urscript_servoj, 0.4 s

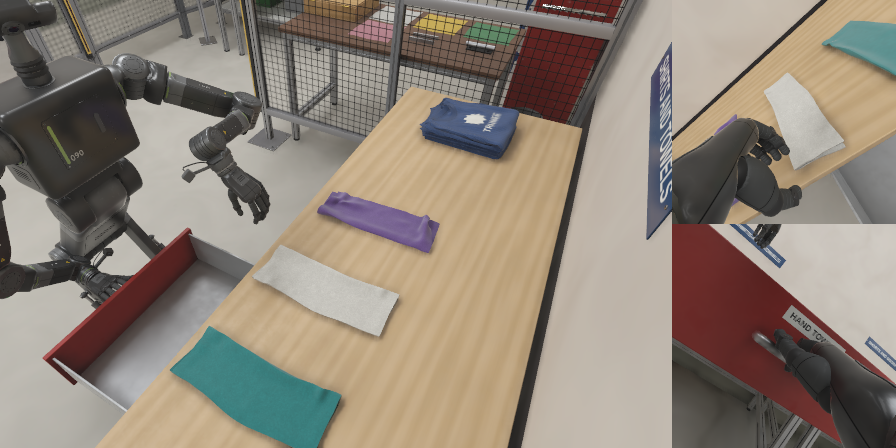R joints -5 23 -103 66 -84 -102 138, 107 -132 638, 73 1 -68, 68 0 73, 0, tips 65 95 80, 24 79 105, 5 84 111, -13 78 106, -37 100 104. L joints 55 39 -63 121 34 -92 66, 448 128 962, 0 0 -100, -100 1 0, 42, tips 15 -18 124, 21 -75 125, 4 -76 125, -12 -76 122, -28 -78 109. Torso joints 346. Base. Camera 1053 -459 1761, -34 61 -72, 88 48 0
servoj([-0.0868, 0.4017, -1.8059, 1.1506, -1.4725, -1.7746, 2.4059]) # right
rq_move(255) # right
set_thumb([0.065, 0.095, 0.080]) # right
set_index([0.024, 0.079, 0.105]) # right
set_middle([0.005, 0.084, 0.111]) # right
set_ring([-0.013, 0.078, 0.106]) # right
set_little([-0.037, 0.100, 0.104]) # right
servoj([0.9664, 0.6841, -1.0917, 2.1063, 0.5854, -1.6033, 1.1529]) # left
rq_move(143) # left
set_thumb([0.015, -0.018, 0.124]) # left
set_index([0.021, -0.075, 0.125]) # left
set_middle([0.004, -0.076, 0.125]) # left
set_ring([-0.012, -0.076, 0.122]) # left
set_little([-0.028, -0.078, 0.109]) # left
set_torso([0.346])
set_base([0.000, 0.000, 0.0000])

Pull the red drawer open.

servoj([-0.1085, 0.3977, -1.8099, 1.1402, -1.4814, -1.7900, 2.4173]) # right
set_thumb([0.064, 0.096, 0.079]) # right
set_index([0.023, 0.078, 0.104]) # right
set_ring([-0.014, 0.077, 0.106]) # right
set_index([0.021, -0.076, 0.125]) # left
set_ring([-0.012, -0.075, 0.122]) # left
set_little([-0.028, -0.077, 0.109]) # left
set_base([0.000, 0.000, -0.0001])
